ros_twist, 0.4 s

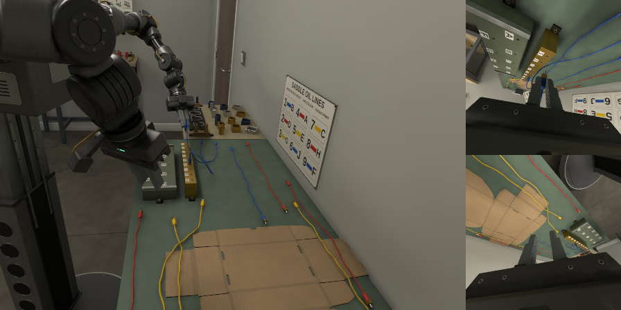R 442 -324 1189, 14 38 -91, -94 34 0, 26. L 362 356 1040, 36 -61 -71, 86 51 -1, 11. Base. Camera 610 -804 1496, -3 90 -44, 99 8 9

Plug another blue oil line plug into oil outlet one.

right_twist: {linear: {x: 0.000, y: 0.000, z: 0.000}, angular: {x: 0.00, y: 0.00, z: 0.00}}
right_gripper: {position: 0.026}
left_twist: {linear: {x: 0.016, y: -0.026, z: -0.094}, angular: {x: 0.00, y: 0.00, z: 0.00}}
left_gripper: {position: 0.000}
cmd_vel: {linear: {x: 0.000, y: 0.000}, angular: {z: 0.000}}
